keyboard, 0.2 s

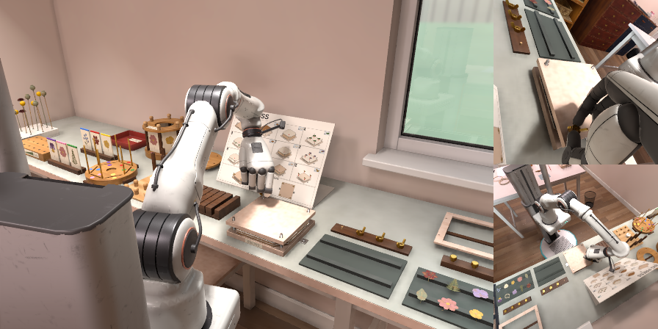R 42 601 1143, -1 100 0, 17 0 -99, 3, tips 25 48 155, 26 81 156, 9 64 89, -14 60 79, -31 59 72. Base. Camera 664, -1 39 92, 100 2 0

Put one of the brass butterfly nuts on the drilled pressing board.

> d1 f5 x3
